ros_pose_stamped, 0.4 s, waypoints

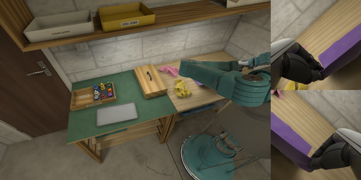R 393 -234 928, 0 6 -100, 100 0 0, 0, tips 13 42 126, 17 54 126, 2 47 125. L 394 -27 928, 0 -6 -100, -100 0 0, 0, tips 12 -40 125, 21 -49 125, 4 -50 125. Base. Camera -122 687 1609, 65 -14 -75, -28 -96 -6
right_pose: {position: {x: 0.3933, y: -0.2338, z: 0.9280}, orientation: {x: -0.707, y: -0.707, z: -0.021, w: 0.020}}
right_gripper: {position: 0.0000}
right_thumb: {thumb_x: 0.0134, thumb_y: 0.0422, thumb_z: 0.1256}
right_index: {index_x: 0.0168, index_y: 0.0538, index_z: 0.1260}
right_middle: {middle_x: 0.0023, middle_y: 0.0467, middle_z: 0.1253}
left_pose: {position: {x: 0.3942, y: -0.0274, z: 0.9279}, orientation: {x: 0.706, y: -0.708, z: 0.019, w: 0.020}}
left_gripper: {position: 0.0000}
left_thumb: {thumb_x: 0.0124, thumb_y: -0.0404, thumb_z: 0.1248}
left_index: {index_x: 0.0211, index_y: -0.0491, index_z: 0.1252}
left_middle: {middle_x: 0.0044, middle_y: -0.0497, middle_z: 0.1250}
base: {forward: 0.0000, left: 0.0000, turn_left: 0.000}

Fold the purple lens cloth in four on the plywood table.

right_pose: {position: {x: 0.3947, y: -0.2339, z: 0.9244}, orientation: {x: -0.710, y: -0.704, z: -0.016, w: 0.017}}
right_thumb: {thumb_x: 0.0181, thumb_y: 0.0723, thumb_z: 0.1129}
right_index: {index_x: 0.0198, index_y: 0.0348, index_z: 0.1180}
right_middle: {middle_x: 0.0048, middle_y: 0.0395, middle_z: 0.1208}
left_pose: {position: {x: 0.3961, y: -0.0275, z: 0.9249}, orientation: {x: 0.704, y: -0.710, z: 0.023, w: 0.021}}
left_thumb: {thumb_x: 0.0178, thumb_y: -0.0671, thumb_z: 0.1130}
left_index: {index_x: 0.0189, index_y: -0.0314, index_z: 0.1168}
left_middle: {middle_x: 0.0049, middle_y: -0.0419, middle_z: 0.1211}
base: {forward: 0.0000, left: 0.0005, turn_left: 0.000}
